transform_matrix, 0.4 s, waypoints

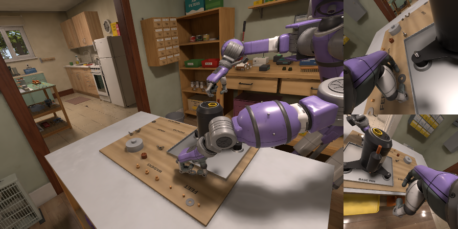R 520 -57 170, 0 -2 -100, 94 35 -1, 22, tips 17 21 106, 17 73 108, 6 44 74, -10 40 66. L 691 274 9, 2 0 -100, -88 47 -2, 21, tips 16 -22 106, 17 -73 107, 6 -44 74, -10 -40 66. Base. Camera 710 751 454, 5 -92 -40, -99 0 -13
right matrix: -0.346 0.938 -0.004 0.520 0.938 0.346 -0.015 -0.057 -0.013 -0.009 -1.000 0.170; gripper: 0.022; thumb: 0.017 0.021 0.106; index: 0.017 0.073 0.108; middle: 0.006 0.044 0.074; ring: -0.010 0.040 0.066
left matrix: -0.472 -0.881 0.023 0.691 -0.881 0.472 -0.004 0.274 -0.008 -0.022 -1.000 0.009; gripper: 0.021; thumb: 0.016 -0.022 0.106; index: 0.017 -0.073 0.107; middle: 0.006 -0.044 0.074; ring: -0.010 -0.040 0.066
base: 0.000 0.000 0.000

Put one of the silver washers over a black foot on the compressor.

right matrix: -0.346 0.938 -0.004 0.521 0.938 0.346 -0.015 -0.057 -0.013 -0.009 -1.000 0.170; thumb: 0.017 0.022 0.106; index: 0.016 0.073 0.107
left matrix: -0.472 -0.881 0.025 0.691 -0.881 0.472 -0.004 0.274 -0.008 -0.024 -1.000 0.001; index: 0.016 -0.073 0.107; ring: -0.010 -0.040 0.065
